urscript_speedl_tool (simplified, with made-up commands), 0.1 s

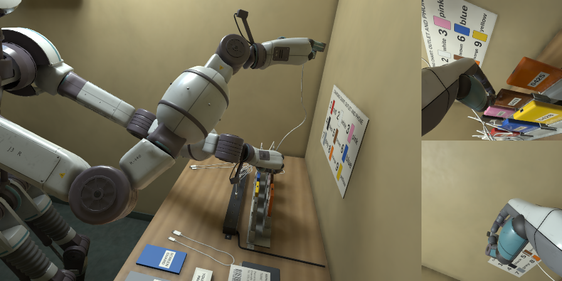R 281 57 756, 62 1 78, 78 1 -62, 2, tips 24 42 133, 27 73 136, 9 56 78. L 244 509 791, 30 74 60, -95 26 15, 0, tips 17 -51 151, 24 -71 155, 9 -55 79. Base. Camera 718, 1 44 90, 100 -2 0

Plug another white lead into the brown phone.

right: speedl(in_tool([0.000, 0.000, 0.000, 0.00, 0.00, 0.00]), a=5)
right: rq_move(255)
right: set_thumb([0.000, 0.000, 0.000])
right: set_index([0.000, 0.000, 0.000])
right: set_middle([0.000, 0.000, 0.000])
left: speedl(in_tool([-0.002, -0.008, 0.011, 0.00, 0.00, 0.00]), a=5)
left: rq_move(255)
left: set_thumb([0.010, 0.011, 0.003])
left: set_index([0.000, 0.000, 0.000])
left: set_middle([0.000, 0.000, 0.000])
set_base([0.000, 0.000, 0.00])
